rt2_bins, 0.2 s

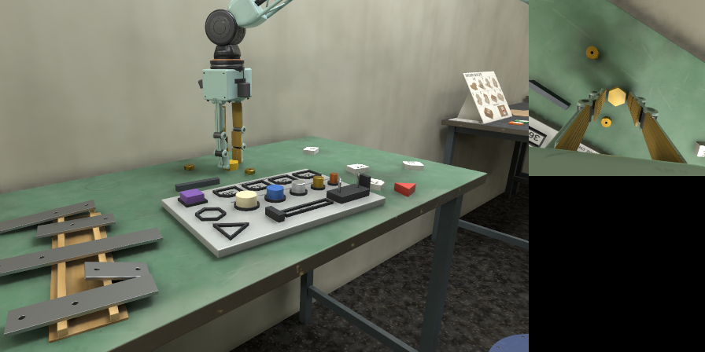R 645 -782 884, 0 0 -100, -92 -38 0, 56. Base. Camera 1178 78 1153, -58 -76 -31, -80 61 0

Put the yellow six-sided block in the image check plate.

0 128 128 128 128 128 128 213 128 128 128
